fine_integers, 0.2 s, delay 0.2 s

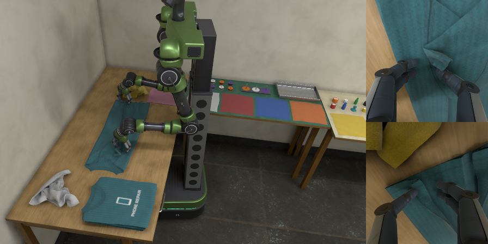R 394 -287 786, 0 0 -100, -89 46 0, 37, tips 0 -28 145, 12 26 147, -12 26 147. L 358 205 790, 0 0 -100, 90 -43 0, 37, tips 0 28 145, 12 -26 147, -12 -27 147. Base. Camera 101 1478 2113, -7 -76 -65, -100 5 5
39359,-28685,78630,16314,-26819,-8,3697,0,-2769,14547,1151,2641,14703,-1152,2634,14672,35802,20510,79019,26509,16778,-9,3704,0,2768,14538,1152,-2640,14667,-1151,-2652,14666,0,0,0

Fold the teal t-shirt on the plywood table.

37610,-28297,78673,16313,-26814,-18,3700,0,-2809,14548,1151,2654,14697,-1151,2601,14678,33592,21338,78905,26526,16786,-17,3694,0,2748,14533,1151,-2659,14665,-1151,-2672,14664,-8,1,0
